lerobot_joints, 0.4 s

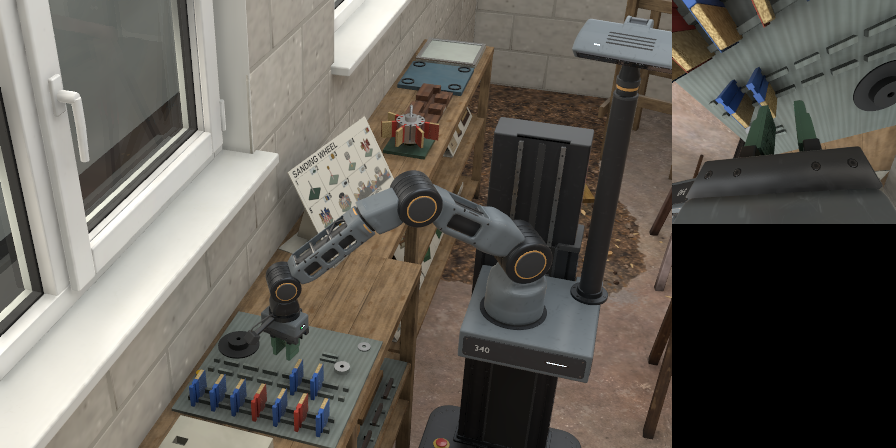R joints 58 50 77 0 53 136, 349 -471 108, -1 0 -100, -24 -97 0, 26. Torso joints 489. Base. Camera 1822 143 1437, -80 -27 -53, -32 95 0
{"j1.pos": 58.4, "j2.pos": 49.6, "j3.pos": 77.2, "j4.pos": -0.4, "j5.pos": 53.2, "j6.pos": 135.5, "grip.pos": 28, "t1.pos": 489.2, "forward.pos": 0.0, "left.pos": 0.0, "turn_left.pos": 0.0}

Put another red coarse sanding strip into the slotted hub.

{"j1.pos": 52.5, "j2.pos": 66.8, "j3.pos": 47.1, "j4.pos": 0.2, "j5.pos": 65.8, "j6.pos": 129.0, "grip.pos": 28, "t1.pos": 489.2, "forward.pos": 0.1, "left.pos": 0.0, "turn_left.pos": 0.0}
